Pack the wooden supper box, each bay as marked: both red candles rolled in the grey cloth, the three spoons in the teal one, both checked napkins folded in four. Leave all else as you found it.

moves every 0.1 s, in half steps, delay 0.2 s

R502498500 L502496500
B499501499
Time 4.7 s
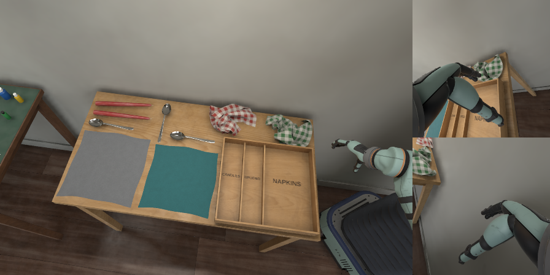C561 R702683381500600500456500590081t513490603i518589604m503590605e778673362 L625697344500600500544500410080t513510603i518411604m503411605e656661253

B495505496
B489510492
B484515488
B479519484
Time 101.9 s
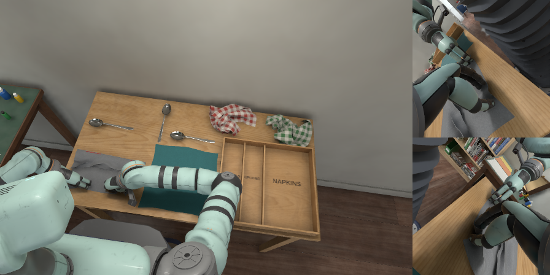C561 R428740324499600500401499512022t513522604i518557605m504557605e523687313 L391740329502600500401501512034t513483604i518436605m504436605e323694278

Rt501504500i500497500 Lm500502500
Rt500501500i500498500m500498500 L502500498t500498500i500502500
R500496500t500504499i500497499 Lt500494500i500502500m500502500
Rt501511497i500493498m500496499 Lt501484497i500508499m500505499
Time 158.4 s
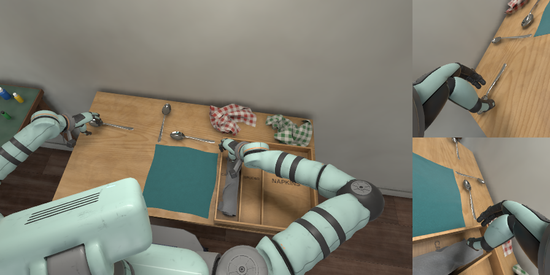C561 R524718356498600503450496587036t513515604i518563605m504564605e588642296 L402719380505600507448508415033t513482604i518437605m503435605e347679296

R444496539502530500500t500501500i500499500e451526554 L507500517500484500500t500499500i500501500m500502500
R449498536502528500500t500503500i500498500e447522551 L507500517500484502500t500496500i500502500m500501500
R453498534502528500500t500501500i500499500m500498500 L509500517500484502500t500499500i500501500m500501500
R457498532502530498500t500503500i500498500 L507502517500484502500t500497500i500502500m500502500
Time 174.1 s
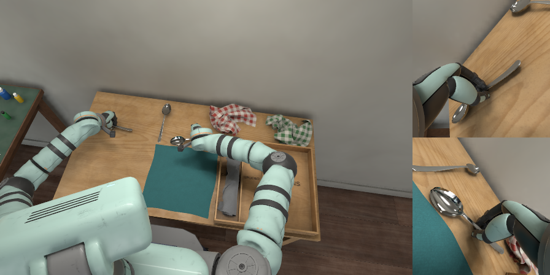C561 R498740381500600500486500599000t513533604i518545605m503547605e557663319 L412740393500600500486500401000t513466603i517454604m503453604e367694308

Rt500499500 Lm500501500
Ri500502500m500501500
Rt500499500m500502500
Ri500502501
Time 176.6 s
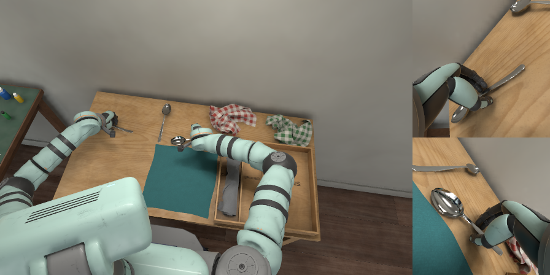C561 R498740381500600500486500599020t513523604i518556605m503555606e557663319 L412740393500600500486500401019t512477604i518445605m503445605e367694308

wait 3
R500496498
R500490498 L500490498
R500484498 L498484498
R498476498 L496476496
R498470498 L496470496
R498470496 L496470498
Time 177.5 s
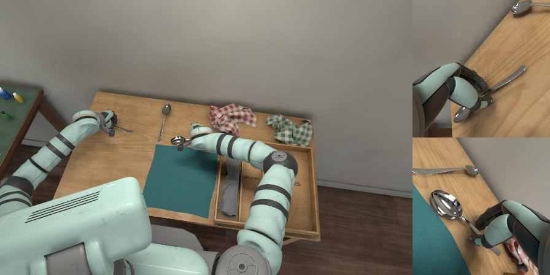C561 R498738381500600500486500599020t513523604i518556605m503555606e557663319 L411738393500600500486500401019t512477604i518445605m503445605e366693308

R496476496 L492474497i500499500
R489482493506500501500t500501500i500499500 L484480497506498501500i500500501
R479486488514502501500 L476486494514498499500t500499500i500501500m500501500
R468490481516502503500t500504499i500498499m500498499 L467488491516500497500t500497500
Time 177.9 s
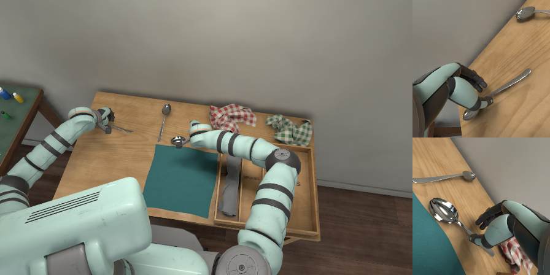C561 R497733381500600501486499599020t513523604i518556605m503555606e558659320 L410733393500600501486501401019t512477604i518444605m503445605e364691308

R460492478516500503500t500501500i500499500m500499500 L457490490516500497500t500499500
R456492478518500502500t500503500i500499500m500498500e480520502 L453492490518500498500t500498500i500502500
R456492478518502502500t500500501i500500501m500499500 L455494492518500498500t501496499i500504499m500502499
R464492481518502504500t500501500 L461494492516500497500t501500500i500499500m500501500
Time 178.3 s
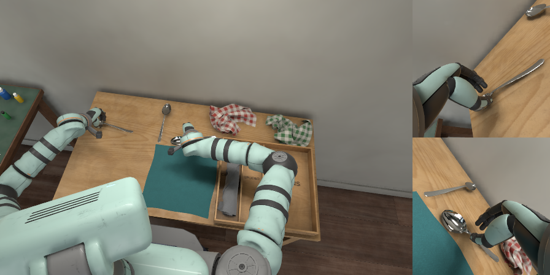C561 R487731377498599515487485598016t513525604i518554605m503554605e555664319 L400731392502599515487516402016t513475604i518446605m503445605e357691299

R473496484516500503500t500499500 L472494494516500499500t500496499i500502499m500502499
R487498489510500501500i500499500 L486496495t500501500i500499500m500499500
R496496496 Lt500497500i500503500m500501500
Lt500495499i500503500m500501500
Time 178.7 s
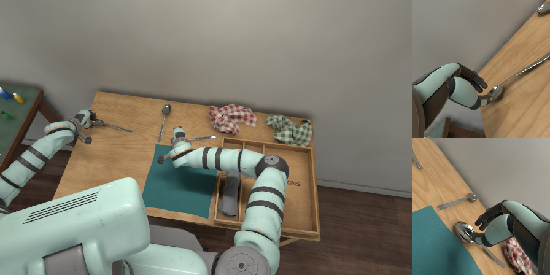C561 R481730374497597526488474596016t513525604i518554606m503553605e553669319 L393730391503597526487526404012t513472603i518448604m503447604e353691293

R502498498
Lt499504501i500497501m500499501
hold
R502500498 L502498498
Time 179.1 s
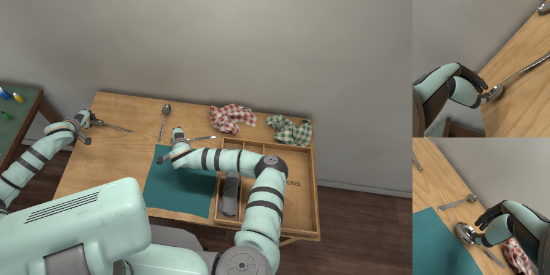C561 R481730374497597526489474596016t513525604i518553605m503553605e552669319 L393730392503597525487526404008t513469603i518450605m503447605e353691293

R502504498500498500500 L502502500
R502506498m500501500 L502506500
R502510498500498500500 L500510500
R502512496 L500512500500502500500
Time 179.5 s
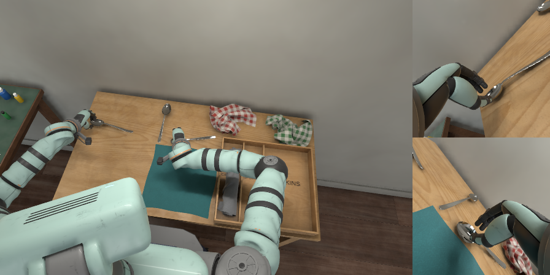C561 R481731374497597526488474596016t513525604i518553605m503553605e552670319 L393731392503597525487526404015t512475604i518446606m503446606e354691293

R500512496500498500500 L502512498
R500512498500496502500i500501500 L502512498502502498500m500499500
R502512498 L502514500
R502512498500498500500e496502502 L502512500500502500500t501501500
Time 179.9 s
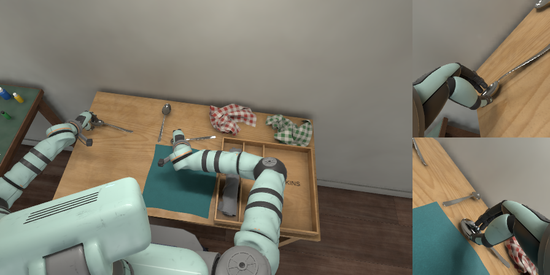C561 R481735374496597525486474596016t513525604i518553605m503554605e552671318 L393735392504597526486526404015t512475604i518446606m503446606e354692293

R502512498e494502501 L502510500
R500510498502498500500t500499500e496504500 L502508500i500499500
R500506498 L502506500
R502502496500498500500 L500502498500502500500
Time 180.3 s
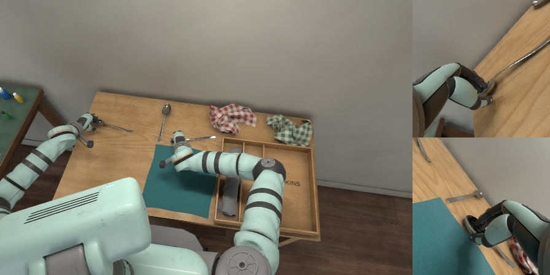C561 R481738374496597526485474595017t513525604i518554605m503554605e552672318 L394738393504597526485526405017t513476604i518446606m503445606e355693293

R502500496
L502498498
hold
Lt500501500
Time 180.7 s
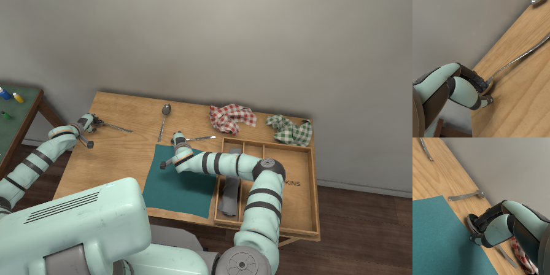C561 R481739374496597526484474595018t512524604i518554605m503554605e552672318 L394739393505597525484526405017t513475604i518445606m503445606e355693293

R502498500
L502498500
R500500500t500504500i500495500m500495500 L502498502t500496501i500506500m500506500
hold
Rt500504500i500494500m500495500 Lt500495500i500506500m500506500
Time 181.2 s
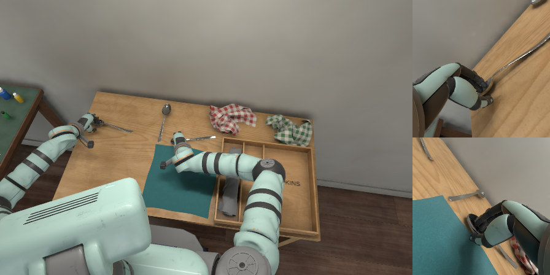C561 R481739374496597526484474595016t512525604i518554606m503553605e551673318 L394739393505597525484526405016t513476604i518446606m503446606e355693294

Rt500504500i500494500m500495500 Lt500494500i500507500m500506500
Ri500494500m500495500 Li500506500m500506500
Rt500503501i500494500m500495500 Lt500499499i500506499m500506499
Rt500504500i500494499m500495500 Lt500494498m500502499
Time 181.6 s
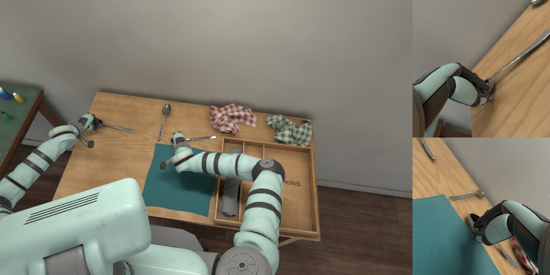C561 R481739374496597525484474595004t513530604i518546606m503547605e551673318 L394739393505597526484526405005t513471605i518454606m503453606e356693294

Rt500505500i500494498m500499500 Lt501488496i499507497m500503498
Rt501505499m500497499 Lt502482493i499509495m501504497
Rt501509497i499495498m500496498 Lt502482493i499509495
L500500498i499510496m500505498
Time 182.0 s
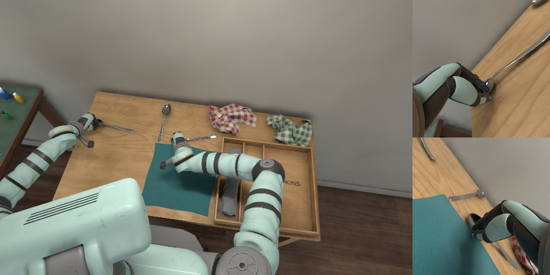C561 R481739374496597526484474595000t512531605i518541605m503544606e551673318 L394739393505597526484526405000t513469604i518457605m503456605e356693294

Lt501485495i499511496m500505498
Rt501507498i500494498
Rt501508497m501498499
Rt501506498i500495498m500499499
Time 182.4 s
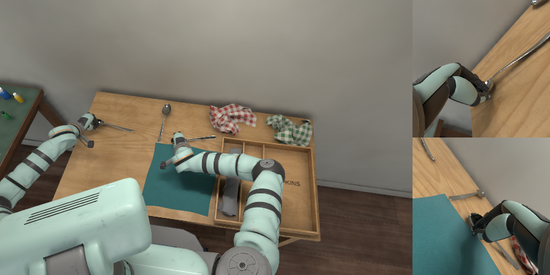C561 R481739375496597526484474595000t512534604i517541605m503541604e551673318 L394739393505596526484526405000t513468604i518457605m503456605e355693294

hold
Rt502507498m500498500
Rt502509497i499496498m500498500
Rt502512496i499495498m501497499
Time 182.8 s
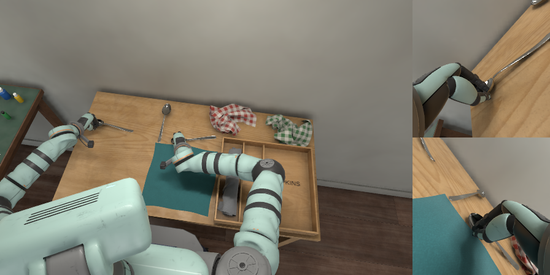C561 R481739374496597526484474595000t511534604i518539604m503541604e551673318 L394739393505596526484526405000t513468604i518457605m504456605e355693294

Rt502508497i499498499m500499499
Rt502509497i499497499m500498499
Rt502507498i500498499m500499500
hold
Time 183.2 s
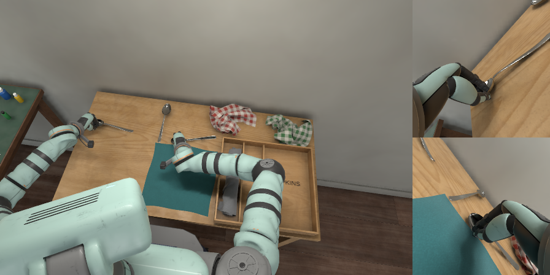C561 R481739375496597526484474595000t511534604i517539604m503540604e551673318 L394739393505596526484526405000t513468604i518457605m504456605e355693294

Rt502508497i500496498
Rt503510497m500498499
Rt503511497
Rt503512496i499495498m500497498
Ri499496498
Rt503511496m500498499
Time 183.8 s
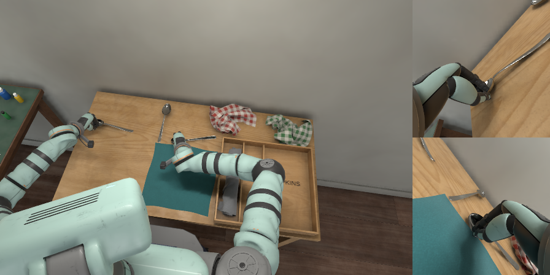C561 R481739375496597526484474595000t511534604i518539604m503540605e551673318 L394739393505596526484526405000t513468604i518457605m504456605e355693294

R502496498t503508498i500498499m500499500 L500500498
R502492498t502507498 L500496498
R500490498 L500492496
R500488498t502506498i500499500m501499499 L502488496
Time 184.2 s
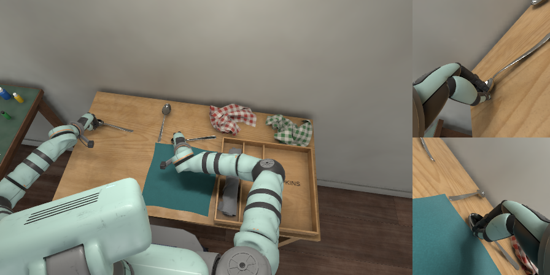C561 R481739374496597526484474595000t511534605i517539604m503540605e551672318 L394739393505597526484526405000t513468604i518457605m504456605e355693294

R500488498t502504499i500501500m501500500 L502486496
R502486498 L502484496
R502488498t502507498i499498499m500499499 L504484496
R502490498t502506498m500499499 L504488498
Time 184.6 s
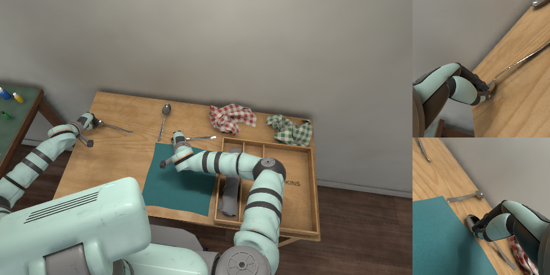C561 R481737375496597526484474595000t511534605i518540605m504541605e552671318 L394737393505597526485526405000t513467604i518457605m504456605e355692294

R500492498t502504499i499500500 L502490498
R500494498i501500500
Ri501500500
hold
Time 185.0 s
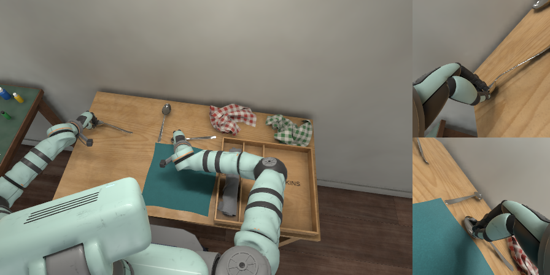C561 R481736375496597525484474595000t511534605i517540605m504541605e552671318 L394735393505597525485526405000t513467604i518457605m504456605e354692294

Rt501503499i500501500
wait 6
Rt501504498
hold
hold
R502494502492500499500 L502492496t503486495i498511495
R499492506482500496500t501502499i501503500m500501500 L504488496
R499492510480500496500t501496500i501509502m500506501 L504486496
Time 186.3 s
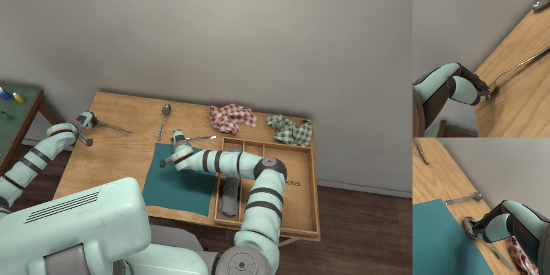C561 R481735375496597523484477596000t511534604i518540605m504541605e552670319 L394735393505597525484526405000t513467604i517457605m504456605e354692294

R499492512480500496500t501497501i501509502m500505501 L504484496
R499490512480500496500t501494500i501510501m500508500 L505484494
R501488512480500496500t500498500i500506500m500503500 L505482494
R499488514480500498500t500495500i500508499m500506500e476470516 L505482494t501486494i502512494m500503498
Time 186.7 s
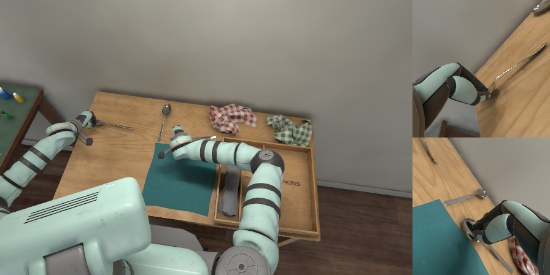C561 R480735377499600508483492598003t512530604i519546607m504546605e548664322 L395732392505597525485526405000t513467604i514457605m504457604e354691294

R499490514480500496500t500498500i499503499m500502500 L505482494
R499490512480500496500t500496500i500505500m500505500 L504482496
R499490510480500496500m500503500 L504484496
R499492508480500496500t501497500i500504500m500504500 L504486496
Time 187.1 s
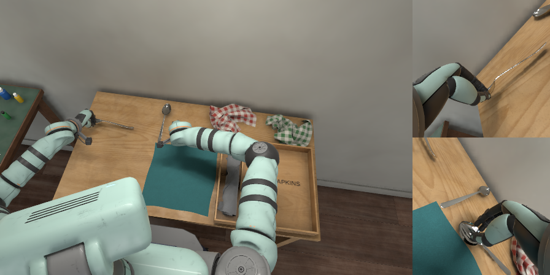C561 R480733380501600494483506598012t512527604i518551605m504551605e544660325 L395730392505597525484526405000t513467604i514457605m503457604e353690294

R501492506482500496500m500503500 L504488496
R502494502490500499500
R502496500
hold
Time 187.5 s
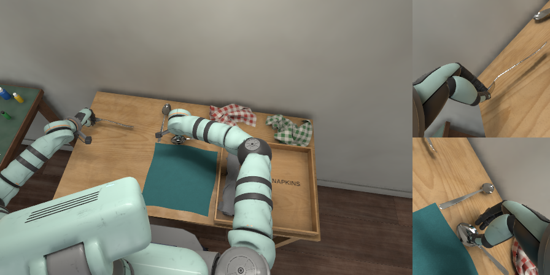C561 R480732382504598480483520597019t513524604i518555605m504555605e539657326 L396728391505597525485526405000t513467604i514457605m503457604e352690294

R500496498500500500500 Lt500486494m500502499
hold
hold
R502506500504502500500
R504512502508502501500
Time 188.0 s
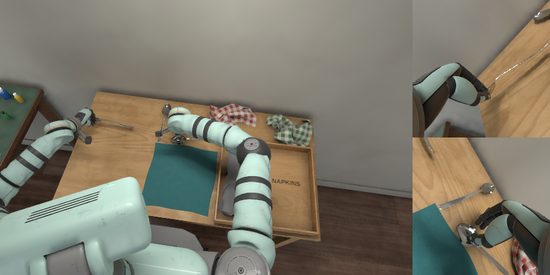C561 R480732382503598480483521596019t513524604i518556605m504556605e538658326 L396728391505597525484526405000t512467604i514457605m503456604e352690294

R504514504510502503500
R504516504508502503500
R502516500506500501500
R502512498
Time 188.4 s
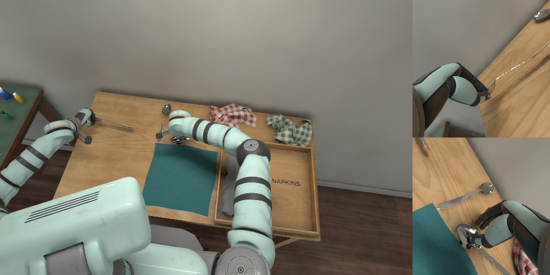C561 R480735383502599485485516598019t513524604i518556605m504556605e539660326 L396728391505597525484526405000t512467604i514457605m503456604e352690294

R502508498
R502506498 Lt500487495
R502506498
R502504498
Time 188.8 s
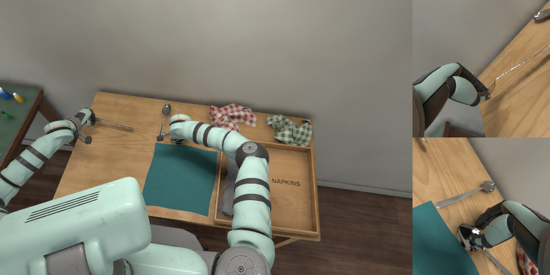C561 R480738384502599486484514598019t513524604i518556605m504556605e538662325 L396728391505597525484526405000t512467604i514457605m503456604e352690294

hold
hold
R503498494t500502500i500497500m500497500
Rt500504500i500495500m500495500
